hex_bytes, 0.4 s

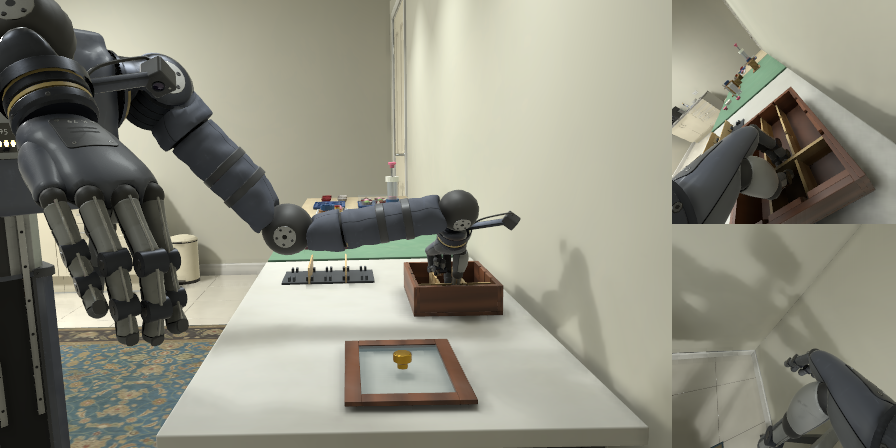R -153 110 389, 0 100 0, 71 0 -70, 96, tips 15 -12 123, 21 106 124, 4 106 125, -13 107 122, -28 104 102. L 233 315 1128, 0 99 11, -3 11 -99, 0, tips 15 -41 123, 23 -55 124, 7 -55 124, -10 -43 56, -22 -42 51. Base. Camera 354, 0 15 99, 100 3 0

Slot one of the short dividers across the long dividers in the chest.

8008008008008008000008008008008008008008008008008008008008008008007F67FD81F800800800FFF7FD8978398127B48188087A8828800800800800800800800800800
